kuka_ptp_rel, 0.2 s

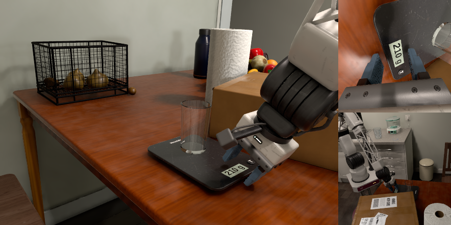R joints -15 -25 63 110 61 15 3, 536 183 787, 32 32 -89, 63 63 45, 51. Camera 47 300 1052, 95 6 -32, 7 -100 4

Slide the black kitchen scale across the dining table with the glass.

PTP_REL {A1 -0.40, A2 0.43, A3 0.63, A4 -0.91, A5 0.42, A6 -0.25, A7 -0.08}
